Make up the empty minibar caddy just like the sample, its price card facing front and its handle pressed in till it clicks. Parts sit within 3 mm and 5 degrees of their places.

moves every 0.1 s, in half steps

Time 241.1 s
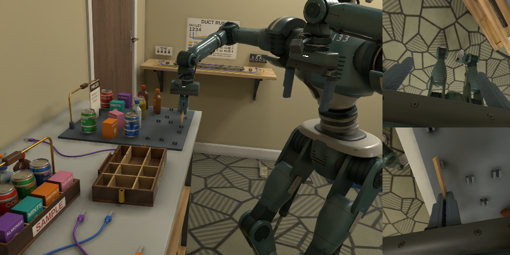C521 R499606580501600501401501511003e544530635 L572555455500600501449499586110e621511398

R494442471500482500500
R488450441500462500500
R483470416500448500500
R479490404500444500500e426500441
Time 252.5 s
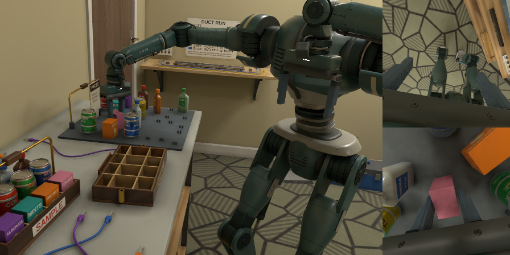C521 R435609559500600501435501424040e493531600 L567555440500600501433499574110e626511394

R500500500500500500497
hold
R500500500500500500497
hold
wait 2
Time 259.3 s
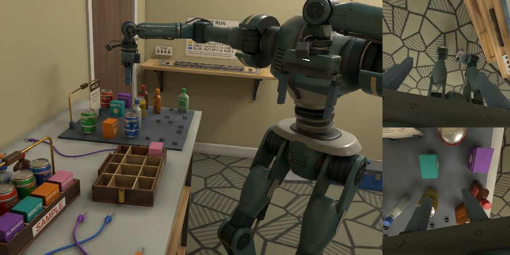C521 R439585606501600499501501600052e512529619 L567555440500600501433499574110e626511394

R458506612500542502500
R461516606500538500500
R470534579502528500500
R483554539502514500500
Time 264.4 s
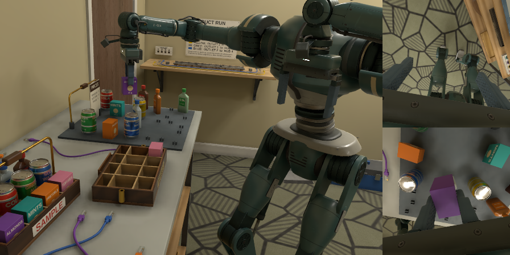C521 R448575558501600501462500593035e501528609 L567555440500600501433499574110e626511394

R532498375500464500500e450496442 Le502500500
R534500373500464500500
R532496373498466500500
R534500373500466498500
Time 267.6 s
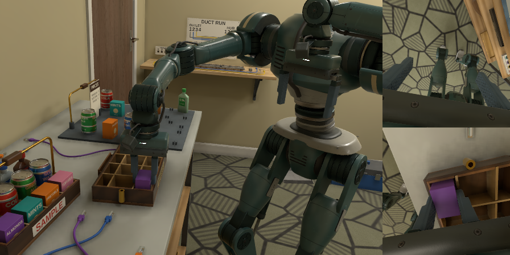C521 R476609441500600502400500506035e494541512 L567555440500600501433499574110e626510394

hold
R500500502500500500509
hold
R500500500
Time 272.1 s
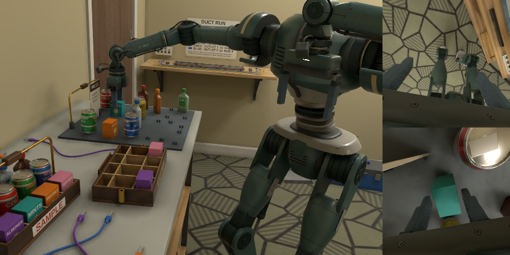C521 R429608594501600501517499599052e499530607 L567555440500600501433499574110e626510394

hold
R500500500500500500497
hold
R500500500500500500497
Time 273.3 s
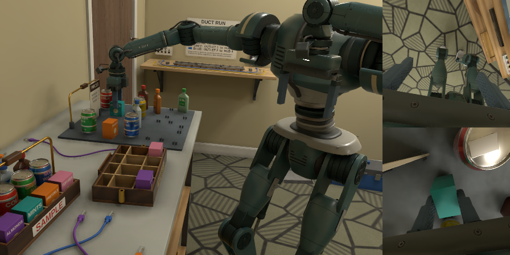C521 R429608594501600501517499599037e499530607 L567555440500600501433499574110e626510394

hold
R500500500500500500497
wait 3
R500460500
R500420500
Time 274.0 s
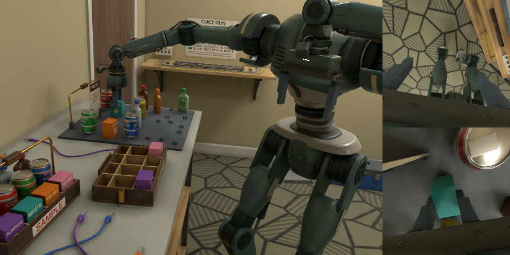C521 R429606594501600501516499599035e499530608 L567555440500600501433499574110e626510394

R502388498
R505380489500496500500
R515390462500486500500
R527412430500474500500
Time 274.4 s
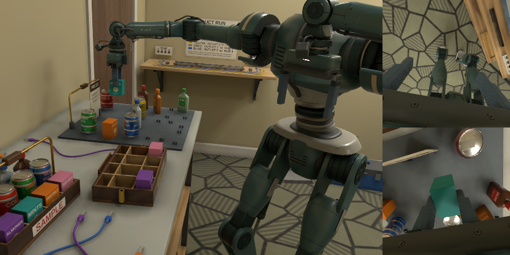C521 R430583591501600500513499599035e502526611 L567555440500600501433499574110e626510394

R535446401500464500500
R541478386500460498500
R543496379500458498500
R544500377500458500500
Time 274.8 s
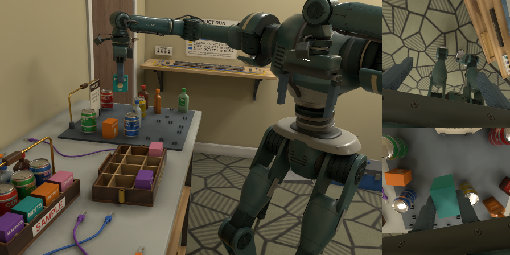C521 R438575568501600501485499599035e500527609 L567555440500600501433499574110e626510394

R544500377500458500500
R544500377500458500500
R544500377500458498500e461508453
R544500377498456498500e460506443
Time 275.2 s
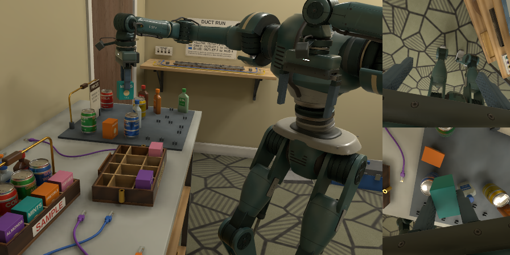C521 R447576543500600501456499590035e493529600 L567555440500600501433499574110e626510394

R545500379498456500500
R545500379500458500500
R543498379500458500500
R543498379500458500500
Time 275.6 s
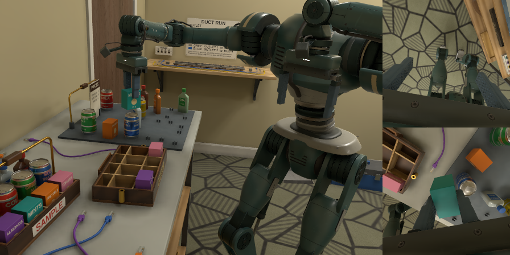C521 R456576517500600501430499572035e485531585 L567555440500600501433499574110e626510394

R543500379498458500500
R545500379498458500500
R545500379500458500500e482496395
R545498379500458500500e490494390
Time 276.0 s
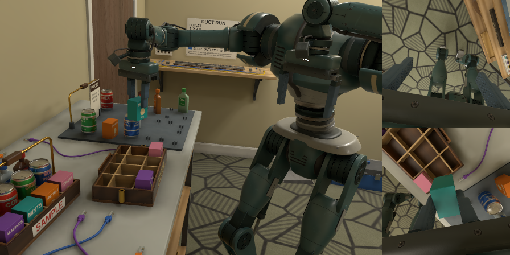C521 R465576492500600501412500547035e479532564 L567555440500600501433499574110e626510394

R543498379498458500500
R543502379498458500500
R541512386500460500500
R539524396500464500500
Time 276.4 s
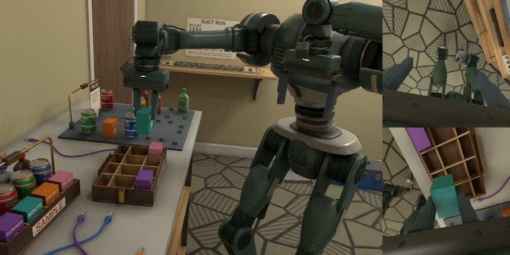C521 R473576470500600501403500522035e480532540 L567555440500600501433499574110e626510394

R525550428498476500500
R511574464498488500500
R503582490
R500574498
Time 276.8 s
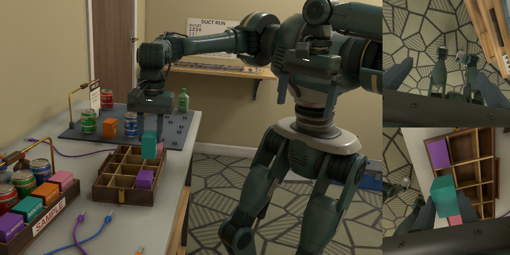C521 R478590457500600501400500507035e483537531 L567555440500600501433499574110e626510394

R500546500
hold
hold
hold
hold
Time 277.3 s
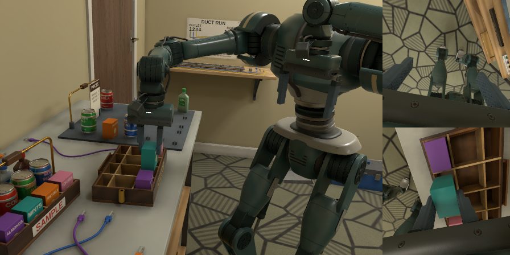C521 R478595457500600500400500507035e484540531 L567555440500600501433499574110e626510394

R498534500
R498566498502500500500
R498572500
R498550498
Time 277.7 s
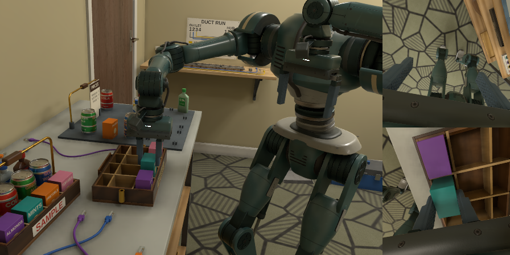C521 R477606457500600502400500507035e485544530 L567555440500600501433499574110e626510394

R500526500
hold
hold
R500500500500500500509
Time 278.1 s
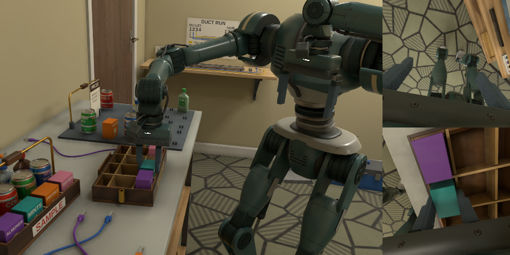C521 R477609457500600501400500507035e485546530 L567555440500600501433499574110e626510394

hold
hold
hold
R500494500
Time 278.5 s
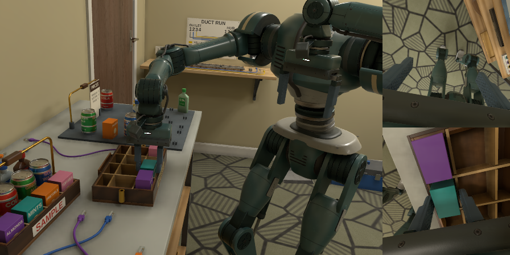C521 R477609457500600501400500507044e485546530 L567555440500600501433499574110e626510394

R500462502
R495430509500500500508
R477428541500502500500
R456450576500504500500
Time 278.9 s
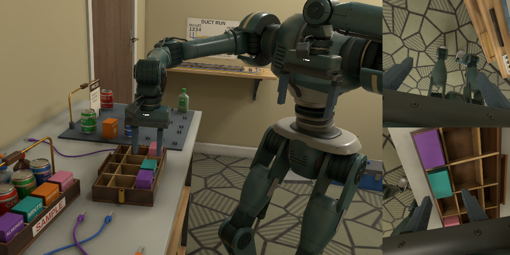C521 R474597462500600501400500508052e483541534 L567555440500600501433499574110e626510394

R441476603500506500500
R436492609500506500500
R436500611500506500500
R436502611500506500500
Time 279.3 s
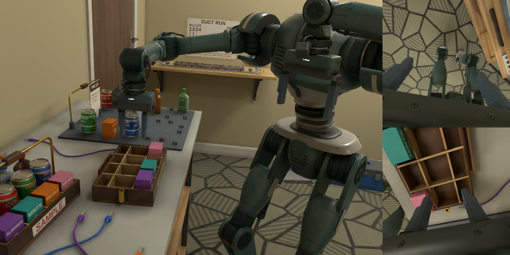C521 R461595485500600501401500512052e480539554 L567555440500600501433499574110e626510394

R434502612500506500500
R434500612500506500500
R436500611500506500500
R436500611500506500500
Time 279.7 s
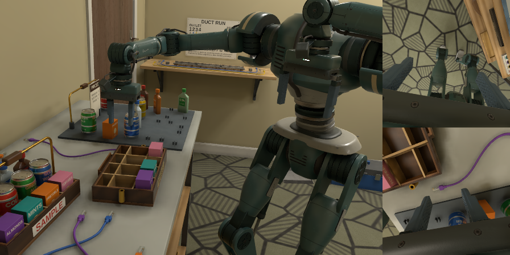C521 R448595508500600500401500517052e481537573 L567555440500600501433499574110e626510394

R434502612500508500500
R436500609498506500500
R446500594500506500500
R457500574500504500500
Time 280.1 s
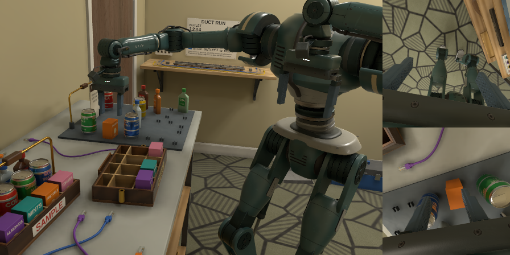C521 R436595530500600500402500521052e485535585 L567555441500600501433499574110e626510394

R475500540
hold
hold
hold
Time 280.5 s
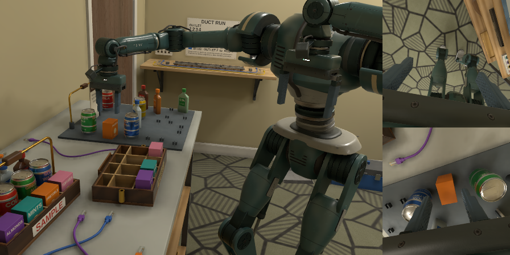C521 R434595533500600500402500521052e486535587 L567555440500600501433499574110e626510394

hold
hold
R500532502
R503562504502500502500
R503570504
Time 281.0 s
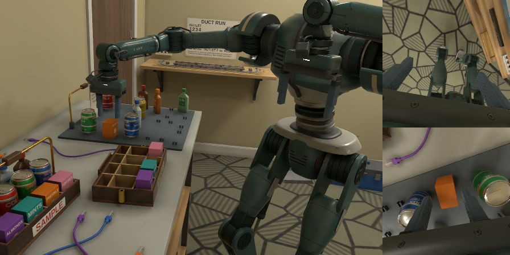C521 R434601533500600500402500521052e486537587 L567555440500600501433499574110e626510394

R500556500
R500532500
hold
hold
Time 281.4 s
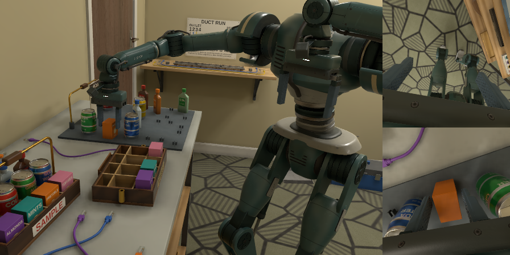C521 R434609533499600501402499521052e486539586 L567555440500600501433499574110e626510394

R500498500500502500497
hold
R500500500500500500497
hold
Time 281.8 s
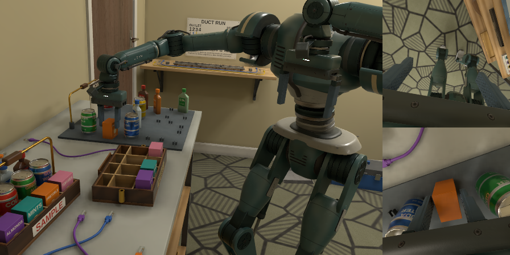C521 R434608533499600501402499522047e486539586 L567555440500600501433499574110e626510394

R500500500500500500497
hold
R500500500500500500497
hold
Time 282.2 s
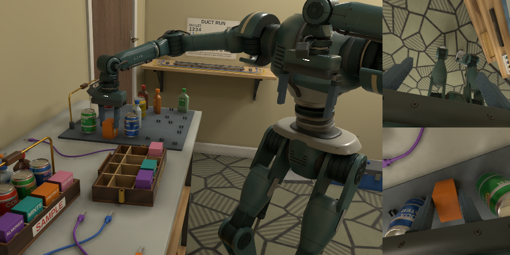C521 R434608533499600501402499522041e486539586 L567555440500600501433499574110e626510394

R500500500500500500497
hold
R500500500500500500497
hold
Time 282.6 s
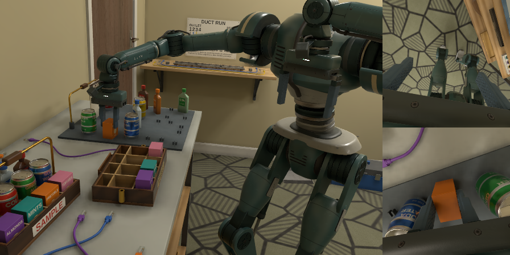C521 R434608533499600501402499522036e486539586 L567555440500600501433499574110e626510394

R500500500500500500497
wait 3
R500462500
R500422500
R502388498e499464510
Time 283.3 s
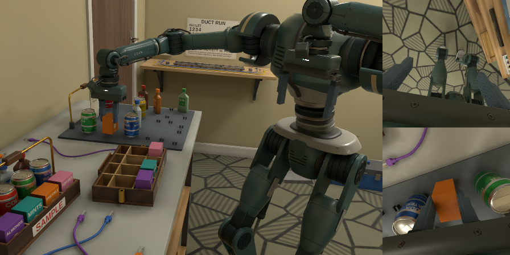C521 R434601533499600501402499522035e486537587 L567555440500600501433499574110e626510394

R507380491e496462503
R522388469500498500500
R543408442500496498500
R560444418500494498500
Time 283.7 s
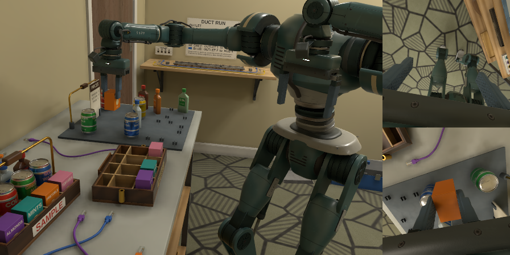C521 R438578527499600500402499521035e485531586 L567555441500600501433499574110e626510394

R570476402500492500500
R575494395500492500500
R575498395500494500500
R575500395500494498500
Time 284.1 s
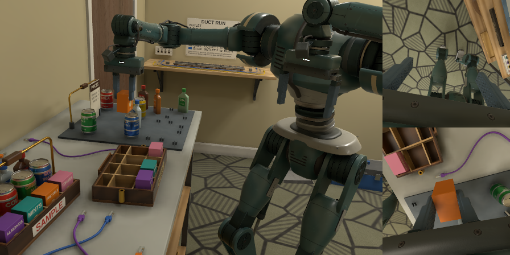C521 R453575506499600500401499516035e481531574 L567555440500600501433499574110e626510394

R575500395498492498500
R575500395498492500500
R573502396498494500500e494500412
R570512400500494500500e499498415
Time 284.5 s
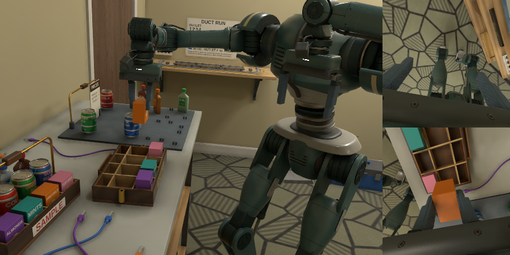C521 R469575484499600500401499511035e479532557 L567555440500600501433499574110e626510394

R563526411498494498500e504508421
R545552440
R522572469
R507584491500500500500
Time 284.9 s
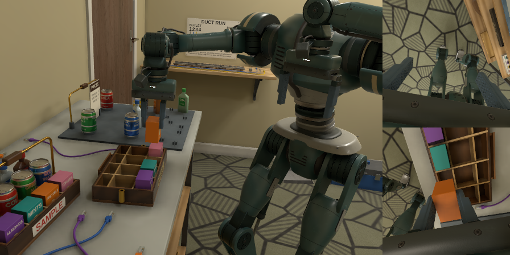C521 R478585470500600499400500508035e480536546 L567555440500600501433499574110e626510394

R502574498
R500544500
R498516500
hold
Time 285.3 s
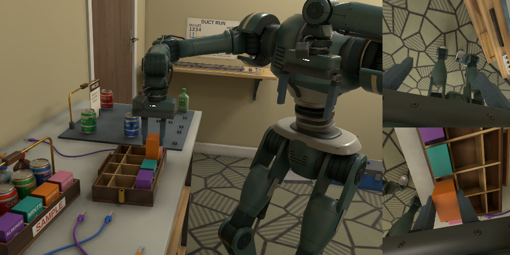C521 R478595470500600499400500508035e480540545 L567555440500600501433499574110e626510394

hold
R500534500
R498564500
R498570500502500500500
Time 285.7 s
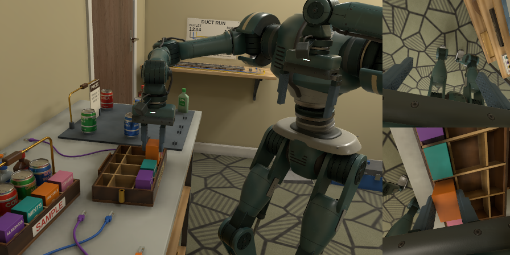C521 R478602470500600499400500508035e481543545 L567555440500600501433499574110e626510394

R498550498
R500528500
R500510500
hold
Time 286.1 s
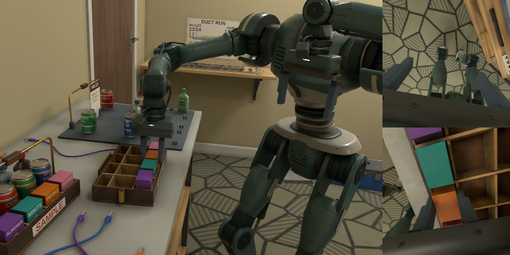C521 R478609470500600500400500508035e482546545 L567555440500600501433499574110e626510394

hold
R500502500500500500509
hold
hold
hold
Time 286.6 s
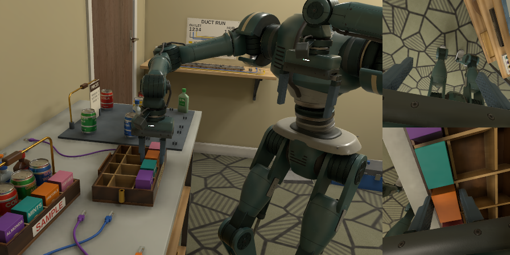C521 R478609470500600500400500508044e482546544 L567555440500600501433499574110e626510394

R500478500
R500440500
R494408513500502500523
R485398538498506502500
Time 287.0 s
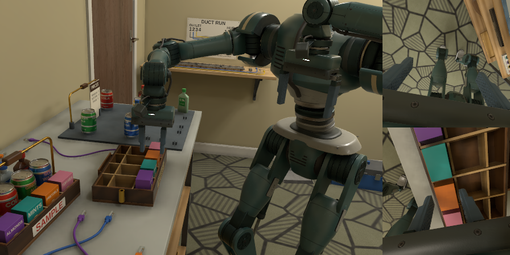C521 R478598470500600499400500508049e481542546 L567555440500600501433499574110e626510394

R469420571496514503500
R454458599496522503500
R446490614496526503500
R443502620496526503500
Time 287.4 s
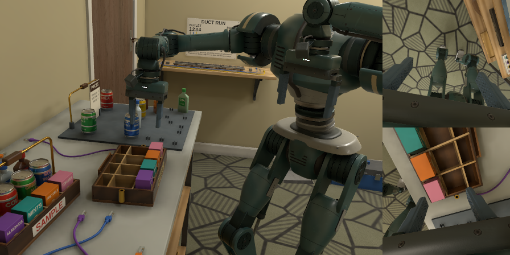C521 R469588489497600497402498522067e480537565 L567555440500600501433499574110e626510394

R443502620494526503500
R445500620494526503500
R445500620495526505500
R445500618495526505500
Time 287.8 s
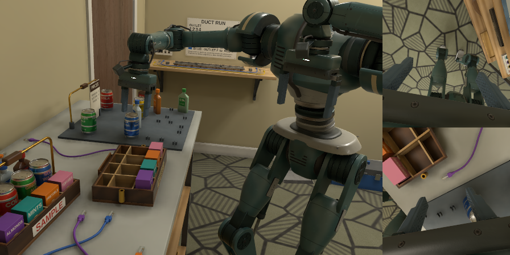C521 R458588514493600493408497540067e487534589 L567555440500600501433499574110e626510394

R443502620496526503500
R443502620494526503500
R443500620495526505500
R445500620495526505500
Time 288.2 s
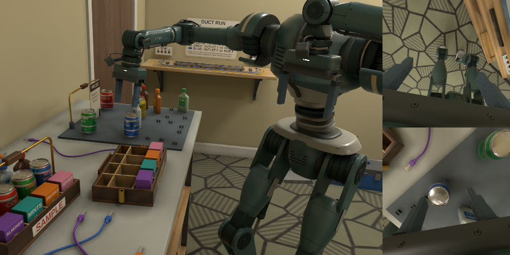C521 R448588537490599491416497555067e497530605 L567555440500600501433499574110e626510394

R443500620496526503500
R443502620494526503500
R443500618495526505500
R443500622495526505500
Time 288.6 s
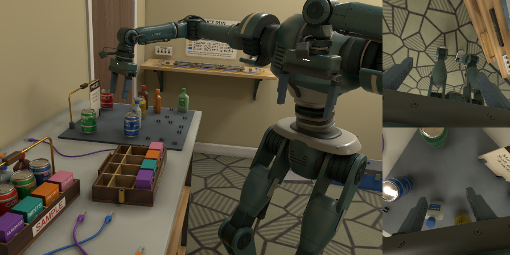C521 R435588565485598489430497571067e504525613 L567555440500600501433499574110e626510394

R443500620495526505500
R443500620497526504500
R443502620497526504500
R445500620494526503500
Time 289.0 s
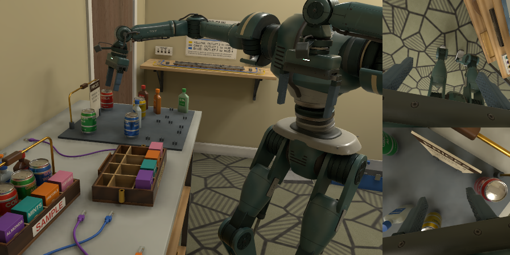C521 R423588591480597489445498583067e506524615 L567555440500600501433499574110e626510394

R450500609494524503500
R456500593497520504500
R470502562498514502500
R486500528
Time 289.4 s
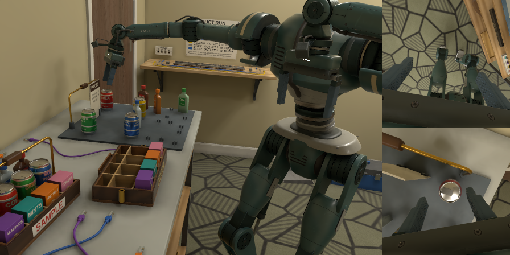C521 R415588610477597489457500590067e502527611 L567555440500600501433499574110e626510394

R497500504
hold
hold
hold
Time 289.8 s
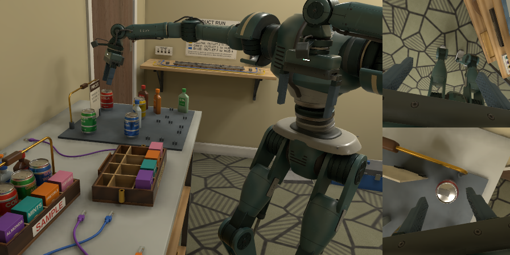C521 R414588611477597489458500591067e501527610 L567555440500600501433499574110e626510394

R498534498502500500500
R495566495504500499500
R497576494
R498560498
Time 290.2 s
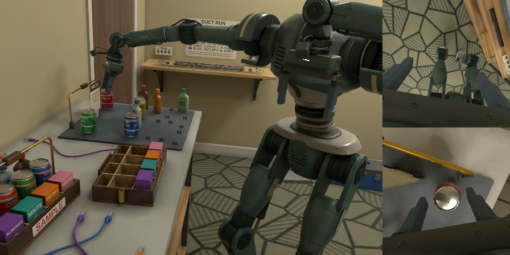C521 R414598610477597491458499591067e500530608 L567555440500600501433499574110e626510394

R500534500
R500512500
hold
R500500500500500500495
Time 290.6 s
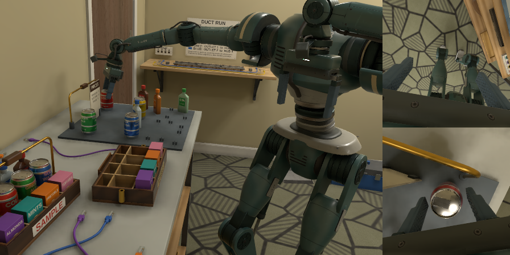C521 R414602610477597491458499591067e499531607 L567555440500600501433499574110e626510394

hold
R500500500500500500495
hold
R500498500500500500495
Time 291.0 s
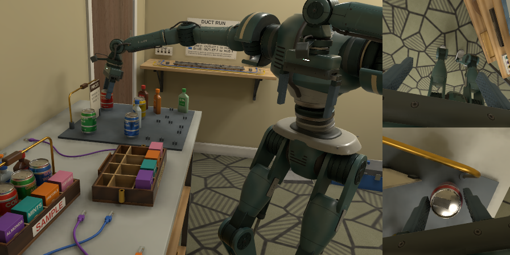C521 R414602610477597491458499591058e499531607 L567555440500600501433499574110e626510394

hold
R500500500500500500495
hold
R500500500500500500495
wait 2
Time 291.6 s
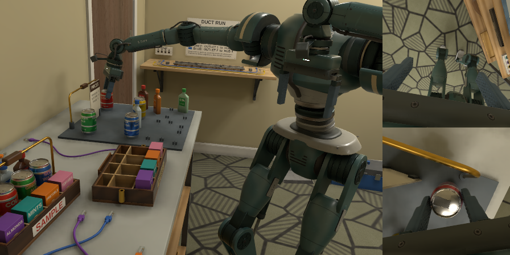C521 R414602610477597491458499591052e499531607 L567555440500600501433499574110e626510394

R500464500
R500424500
R500388502
R502376500
